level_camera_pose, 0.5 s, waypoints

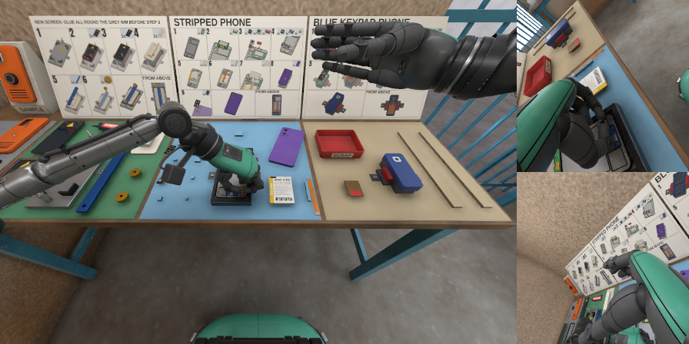R 99 84 299, -100 1 0, 1 10 100, 96, tips 15 -12 123, 21 106 124, 4 106 125, -13 107 122, -28 104 102. L -36 382 259, 0 100 0, -100 0 1, 0, tips 17 -35 106, 19 -56 108, 7 -44 67, -10 -42 59, -21 -41 53. Base. Head 0 38. Camera 1220, 0 76 64, 100 0 0
R525521325400501500501510600096t500500500i500500500m500500500r500500500l500500500 L491595315500600500400500501000t500500500i500500500m500500500r500500500l500500500 B500500500 E500500

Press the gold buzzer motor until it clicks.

L491593315500600500400500501007t500504500i499494500m500500506r500500502l500501505 E503499
